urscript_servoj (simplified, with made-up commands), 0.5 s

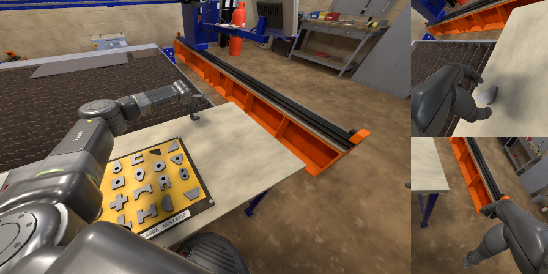R joints 45 114 -37 132 90 -52 33, 333 -400 1062, 0 0 -100, 100 0 0, 96, tips 15 -12 123, 21 106 124, 4 106 125, -13 107 122, -28 104 102. L joints 82 40 -87 64 61 -53 43, 667 318 902, 0 0 -100, -99 -16 0, 53, tips 15 -12 125, 24 -81 125, 6 -81 126, -10 -40 66, -21 -39 59. Torso joints 301. Base. Head 20 45. Camera 85 27 1392, 64 24 -73, 34 -94 -1
right: servoj([0.7832, 1.9937, -0.6511, 2.3034, 1.5623, -0.9022, 0.5721])
right: rq_move(0)
right: set_thumb([0.015, -0.012, 0.123])
right: set_index([0.021, 0.106, 0.124])
right: set_middle([0.004, 0.106, 0.125])
right: set_ring([-0.013, 0.107, 0.122])
right: set_little([-0.028, 0.104, 0.102])
left: servoj([1.4304, 0.7044, -1.5264, 1.1189, 1.0593, -0.9322, 0.7434])
left: rq_move(114)
left: set_thumb([0.015, -0.012, 0.125])
left: set_index([0.024, -0.081, 0.125])
left: set_middle([0.006, -0.081, 0.126])
left: set_ring([-0.010, -0.040, 0.066])
left: set_little([-0.021, -0.039, 0.059])
set_torso([0.301])
set_base([0.000, 0.000, 0.0000])
set_head([0.3501, 0.7844])

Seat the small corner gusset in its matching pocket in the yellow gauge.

left: servoj([1.3914, 0.6887, -1.5276, 1.0913, 1.0333, -0.8976, 0.7620])
left: rq_move(149)
left: set_thumb([0.015, -0.022, 0.124])
left: set_index([0.023, -0.074, 0.125])
left: set_middle([0.006, -0.073, 0.125])
left: set_ring([-0.010, -0.040, 0.065])
set_base([0.000, 0.000, -0.0001])
